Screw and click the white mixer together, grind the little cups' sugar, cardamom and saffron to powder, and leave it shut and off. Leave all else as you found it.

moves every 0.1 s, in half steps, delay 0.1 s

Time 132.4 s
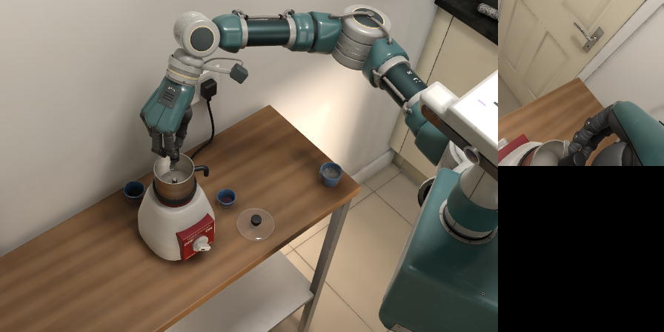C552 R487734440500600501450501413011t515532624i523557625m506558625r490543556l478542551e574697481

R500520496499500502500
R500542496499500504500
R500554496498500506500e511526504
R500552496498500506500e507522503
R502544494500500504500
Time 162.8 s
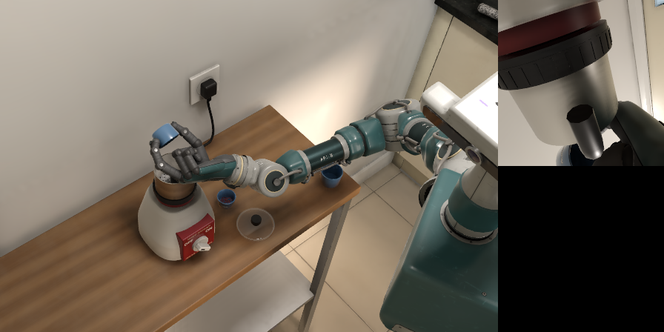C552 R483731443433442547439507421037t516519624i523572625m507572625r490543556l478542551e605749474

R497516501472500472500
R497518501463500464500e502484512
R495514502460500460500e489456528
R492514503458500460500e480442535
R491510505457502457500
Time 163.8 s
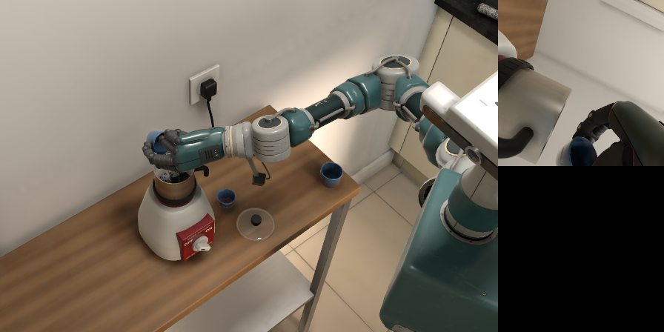C552 R479739447425536556438495421037t516519624i523572625m507572625r490543556l478542551e596721486

R493490506451500450500
R493492506450502452500
R494494504450502452500e467474496
R482494512450502452500e456502487
R459494527452504453500
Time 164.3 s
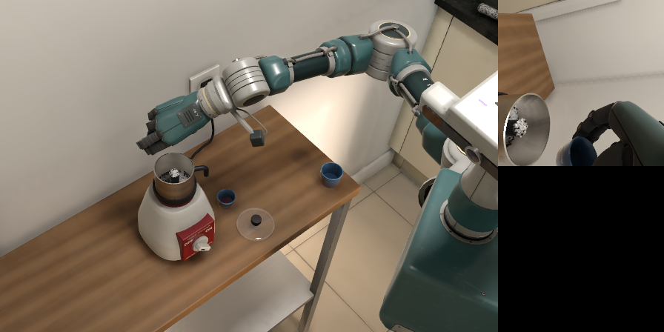C552 R477739449453583530433489426037t516519624i523572625m507572625r490543556l478542551e587710486

R442510537459506462500
R439538540470508473500
R452574535481508482500
R472602521490506492500
R487620510495504496500e485552479
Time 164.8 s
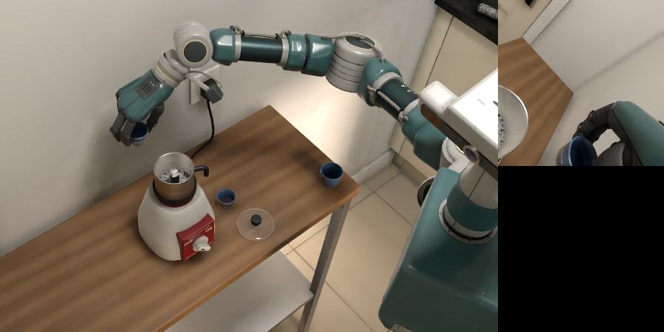C552 R464750458479598504426487433037t515519624i523572625m507572625r490543556l478542551e571716478

R493626508497502497500e485552477
R491624507497502497500e480552470
R489624506497502497500
R491612505497502497500
R495596502
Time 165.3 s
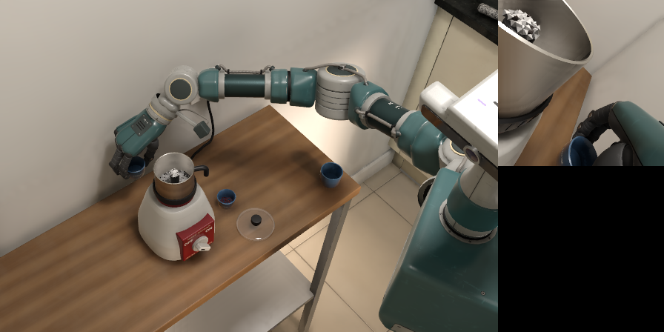C552 R461783461483599501425488435037t515519624i523572625m507572625r490543556l478542551e566730470

R497572501500502500500
R500548500500502500500
R501532498
R501528496
R501522496
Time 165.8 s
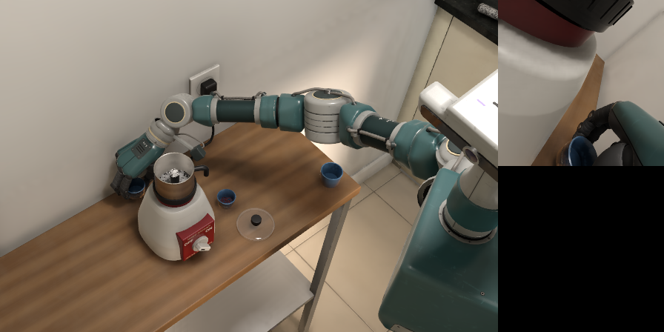C552 R461800462484599500424487436037t515519624i523572625m507572625r490543556l478542551e563736463

R501508498
hold
hold
Rt501516497i499492499m499493498
Rt500505499i500497499m500498499
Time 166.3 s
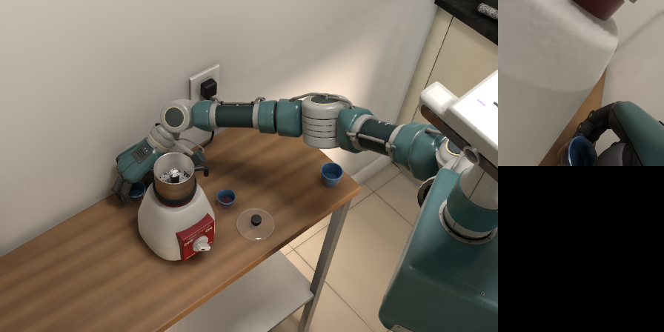C552 R461802462484599500424487436037t515519624i523572625m507572625r490543556l478542551e562737463

Rt500499500i500501500m500501500
Rt500499500i500501500
R503496497t500499500i500502500m500502500
Rt500498500i500502500m500502500
R503492497t500495500i500506500m500507500r500499501l500499501
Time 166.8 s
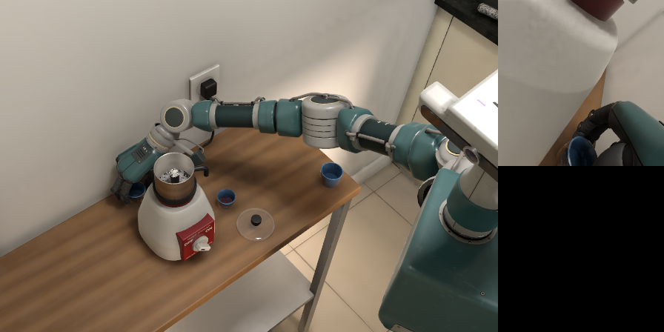C552 R461801462484599500424487436042t515517624i524574625m507574625r490543556l478542551e563736463

R501482496t500491500i500510500m500510500r500498504l500500503
R501460498t500493500i500508500l501498505
R503438499t499500500i500501500m500501500r500499507l500499503e506470524
R503416499501502498500t500501500i500499500m500499500l501498505e507456531
R503402497499504497500i500499500r500500504
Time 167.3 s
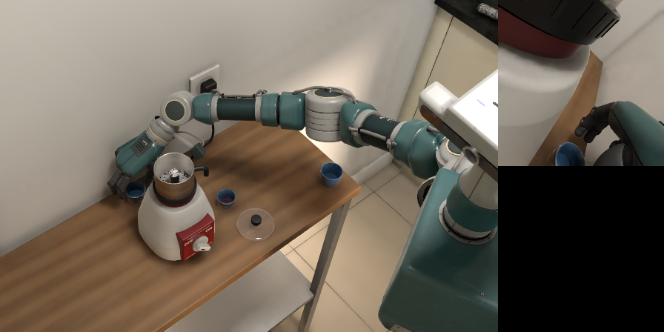C552 R461792462484599500424488436057t515510624i524582625m507583625r490541562l478540555e565730468

R504386495497504497500r500500502l501499503
R504376495497506497500r500500502l500500502
R505372498498506495500l500500501e502438522
R507374498498506495500e499434519
R512376496496508494500
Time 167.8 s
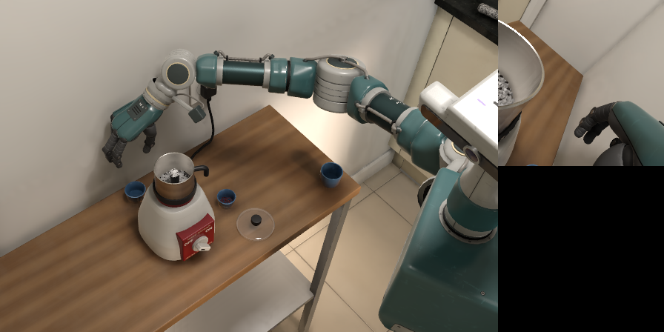C552 R462760462487599499420489441056t515511624i524582625m507582625r490541566l479539560e567715476

R527388498494514493500
R565424500487524489500
R604464503481534484500
R624488506478542480500
R627496505475544481500e622490540
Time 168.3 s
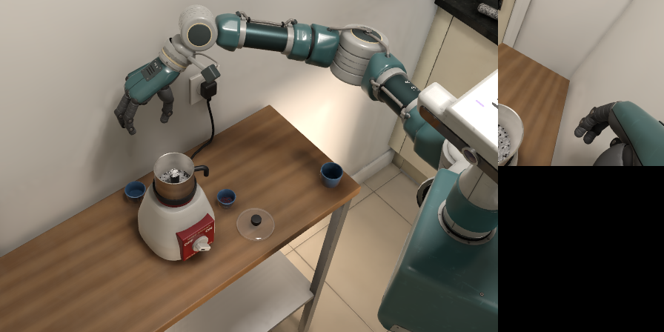C552 R478740462496599490409492460056t515511624i524582625m507582625r490541566l479539560e586708486

R626504503474542485500e630490530
R620514500473542487500
R595546499478534489500
R565582500484524491500
R537610500489514496500
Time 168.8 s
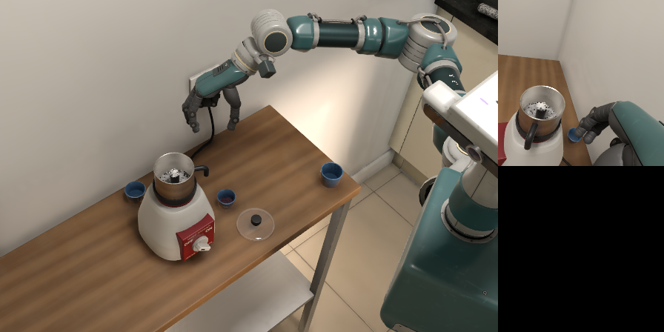C552 R508746463499595469400498496056t515511624i524582625m507582625r490541566l479539560e615708490

R520622499493508497500
R515624500496506499500
R513616499496506499500e504528495
R512594496498506499500e500524496
R508568497e497518497
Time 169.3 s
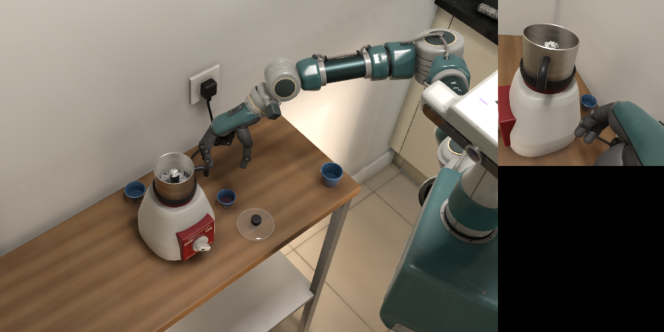C552 R513778463499593463400501504056t515511624i524582625m507582625r490541566l479539560e618716488

R506536496500502500500
hold
hold
hold
R500526494t500501500
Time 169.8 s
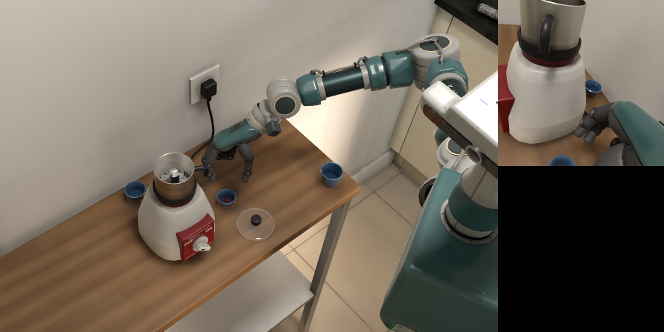C552 R514784463499593463400501505056t515511624i524582625m507582625r490541566l479539560e617717488

R502552490
R503562486
R501554487t500503500i500497500m500497500
R502546490t500505500i500495500m500495500
R502538490i500495500
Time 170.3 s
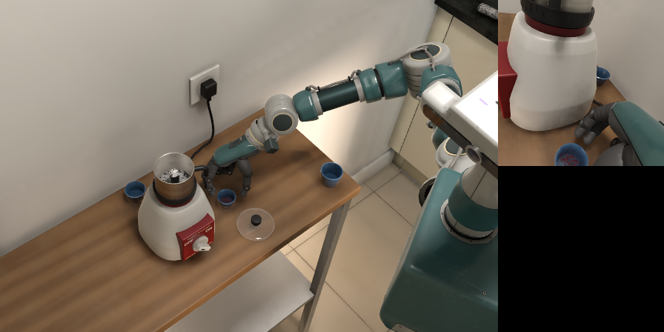C552 R514799461499593463400501505051t515514624i524580625m507580625r490541566l479539560e614723487

R500522494t500504500i500495500m500495500
Rt500504500i500495500m500495500
Rt500504500i500495500m500495500
R501498496t500504500i500495500m500495500
Rt500504500i500496500m500495500
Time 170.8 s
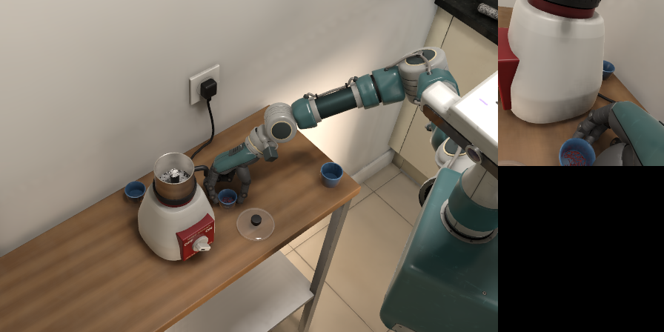C552 R514802461499593463400501505038t515519625i524573625m507572625r490541566l479539560e614724486

Rt500499500i500501500m500495500
Rt500501500i500499500m500499500
Rt500509498i499496499m499497498r500500499l500500499
Rt501518496i499492498m499494497r500500497l501500497
Rt501516497i499493499
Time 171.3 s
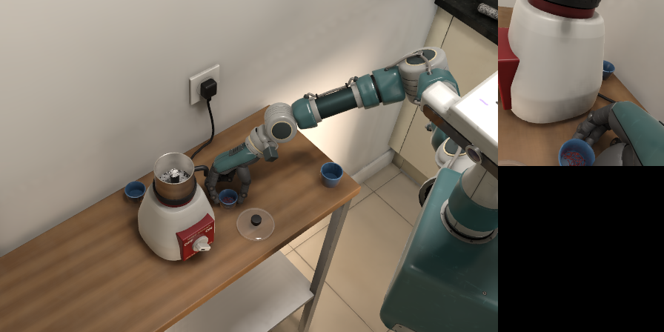C552 R514802461499593463400501505035t515521624i523571625m506570625r490541565l479539559e614724486

Rr500500497
Ri499492498m500493498r500500497l501501497
R500486496t501515497i499492498
R500464496r500500497
R499442497t501516497r500500497l500500498
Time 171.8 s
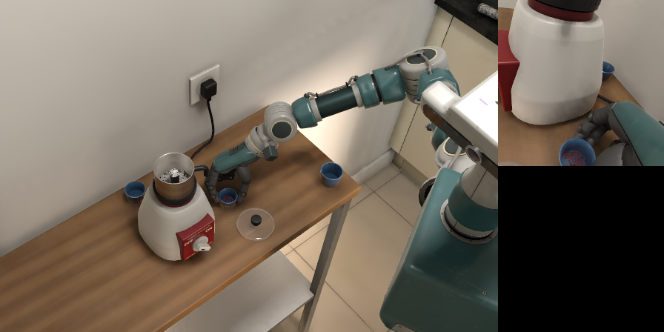C552 R514798460499593463400501505034t515521624i523571625m506570625r490541561l479540554e614723487

R497428497500498500500l500500498
R491414494500494500500t501517496i499492498m500493498r500501497l500500498e505466509
R488402493500492500500l500501498
R486392492500492500500t501518496i499491498m500492498
R486390492500492500500r499501499
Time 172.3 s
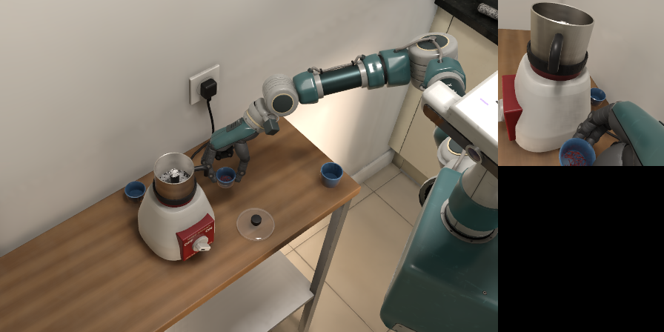C552 R511775460500593463400500501034t515521624i523571625m506570625r490541557l479541551e616715489

R486390492500492500500i499490498l500501499
R486392492500494500500t501519495m500491497r499501499
R486392492500492500500r500501499e479470505
R484394491498490499500
R463412485498482499500
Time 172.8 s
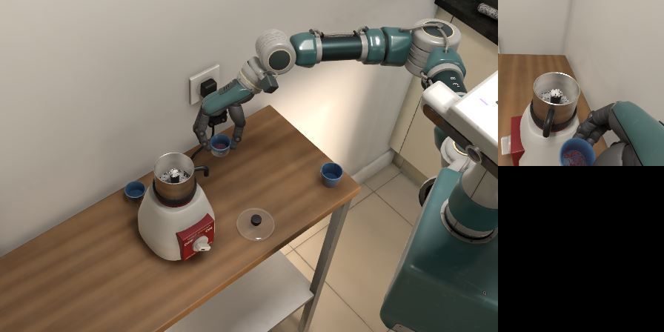C552 R508746459503593463400500493034t515522624i523571625m506570625r490543556l478542551e612708490

R432444477500468500500
R406472471500458500500
R397490468500452500500
R409496468500458500500
R433496473502468501500
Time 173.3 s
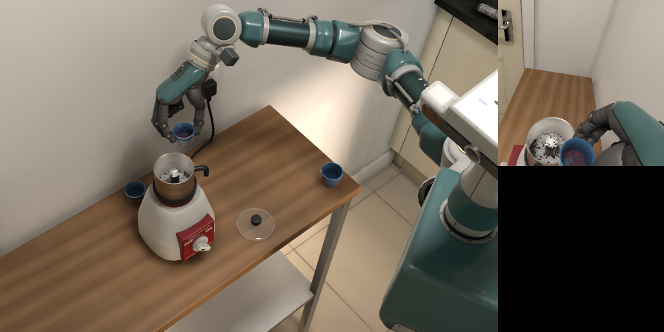C552 R485738452516593466409501458034t515522624i523571625m506570625r490543556l478542551e579709483

R464496483502480501500
R488498493
hold
hold
hold
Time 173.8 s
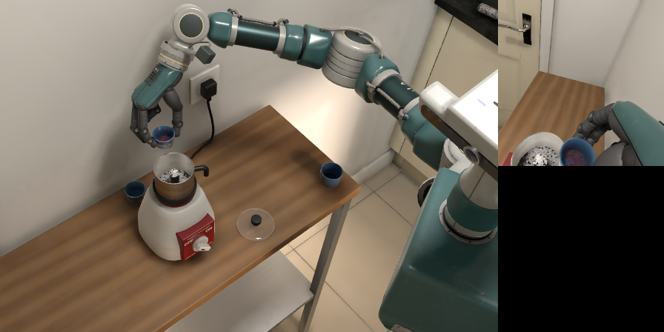C552 R481738451519593468413501450034t515522624i523571625m506570625r490543556l478542551e571708479

hold
hold
R500500496
R500500496
hold
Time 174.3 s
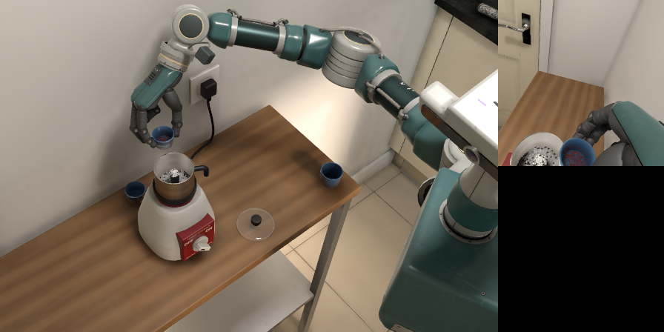C552 R480738450519593468413501451034t515522624i523571625m506570625r490543556l478542551e571708479

hold
R502502494517498511500
R502504490538498524500e526480517
R505500487554500532500e539474522
R509498484561500535500
R509498484565500537500
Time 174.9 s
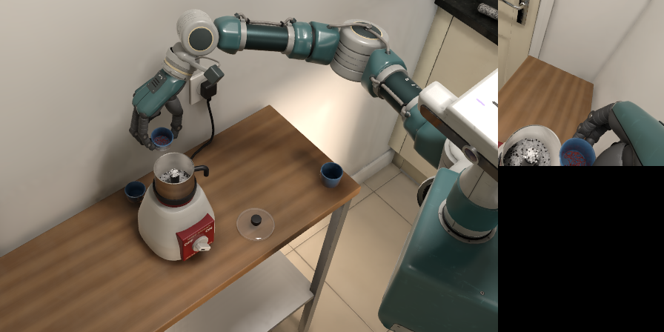C552 R480739450502600497413500450034t515522624i523571625m506570625r490543556l478542551e578704483

R509500484567500537500
R509502484567500537500
R509506482567498537500
R509508482564498538500t500519496
R509508482561498537500
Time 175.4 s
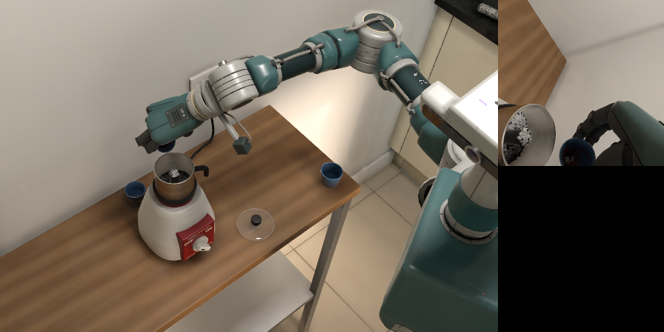C552 R481740448470579554413501450034t515522624i523571625m506570625r490543556l478542551e581704484

R507508483553500530500
R505506487544500526500
R505506487540500524500
R507508488541500523500e485524490
R507506488541500523500e485522490
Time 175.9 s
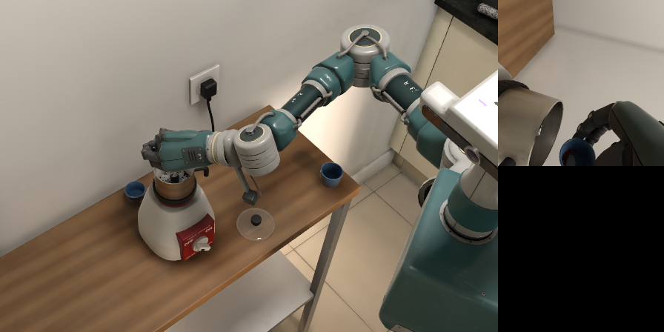C552 R482741446454539580413500450034t514521624i523571625m506570625r490543556l478542551e577712482

R504502489539500522500e485524488
R505500487539500522500e485524488
R506500490539500522500e487522489
R506498491537500521500e489518489
R506496491531500519500
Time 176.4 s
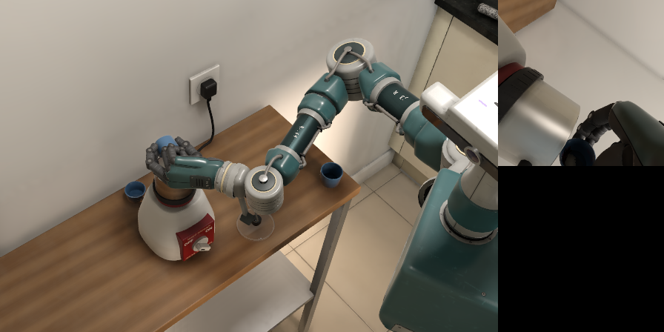C552 R483740444450499587413500450034t514521624i523571625m506570625r490543556l478542551e573718478

R503496493519500512500
R502498494507500503500
R501498498
hold
hold
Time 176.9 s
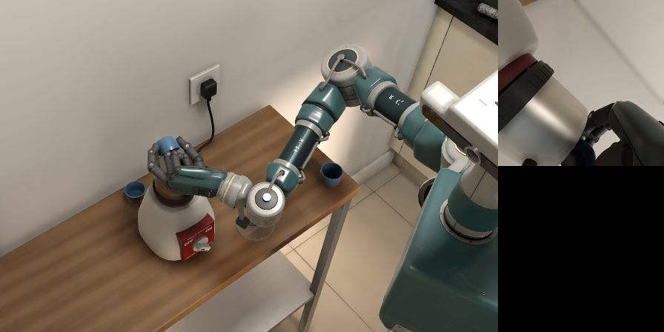C552 R484739443451486586413500450034t514521624i523571625m506570625r490543556l478542551e572719478

hold
hold
Rt502519495
R503498499
hold
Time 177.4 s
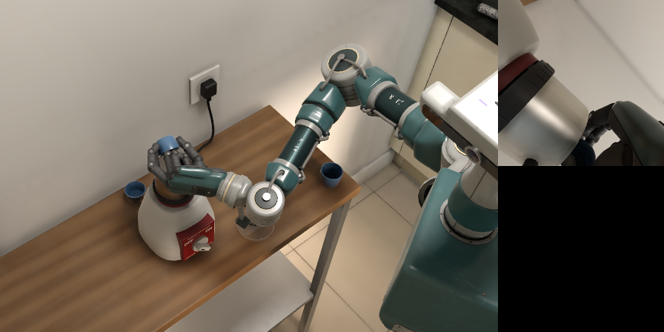C552 R484739444451486586413500450034t514521624i523571625m506570625r490543556l478542551e573719478

R501498496
hold
R499500497491500494500
R497502503474500485500
R494498509453500473500
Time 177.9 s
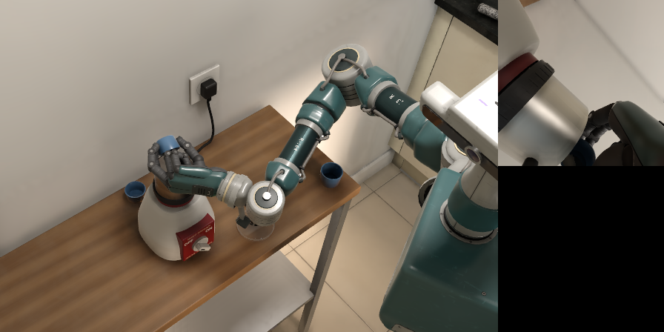C552 R483739444450492586413501450034t515522624i523571625m506570625r490543556l478542551e574718479

R492494514434500461500
R491488516423502456500e533466524
R491484516421502456500e533498515
R491484516420500453500e524526505
R489486517418500452500e505538493
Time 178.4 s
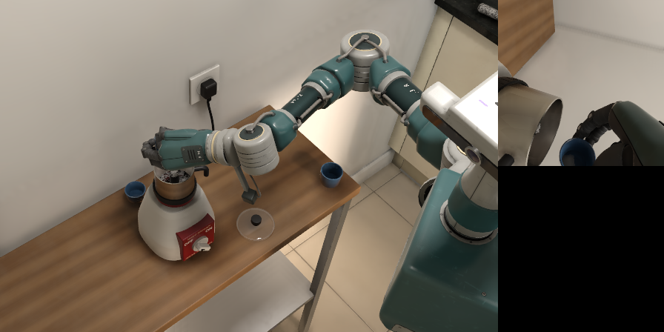C552 R481740448461560570413501451034t515522624i523571625m506570625r490543556l478542551e580715483

R489486517414500451500e490518492
R490492513412500450500e478504489
R497494512413504453500e473502487
R525496514426514464500e501508498
R556494522445528476500e545508518
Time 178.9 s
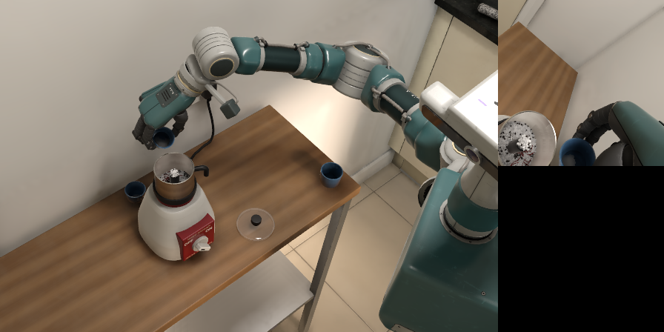C552 R481739451500600503412501452034t515522624i523571625m506570625r490543556l478542551e577718480

R593496531461542484500
R611502534472550489500
R601532527481546493500
R576562520484536496500
R545594511490524498500
